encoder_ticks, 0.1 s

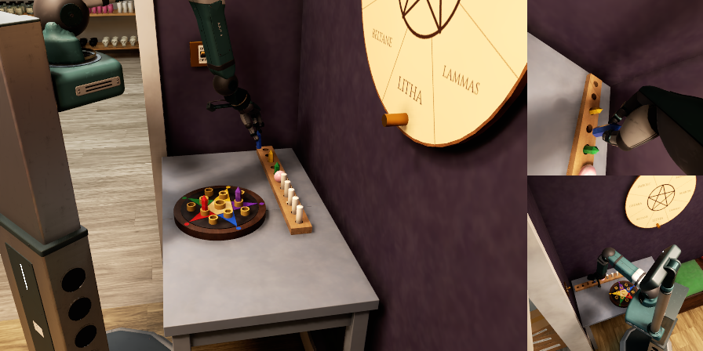R joints 9 68 99 -27 -32, 621 -91 148, 8 -34 -94, 96 28 -2, 3, tips 15 35 124, 17 60 125, 7 45 63. Torso joints 895. Base. Camera -519 -1062 782, 68 57 -46, 64 -77 1
2147,2826,3169,1740,1683,3,15,35,124,17,60,125,7,45,63,895,0,0,2048

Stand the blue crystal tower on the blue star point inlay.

2196,2800,3279,1670,1705,0,16,50,118,19,44,120,7,45,63,895,0,0,2048
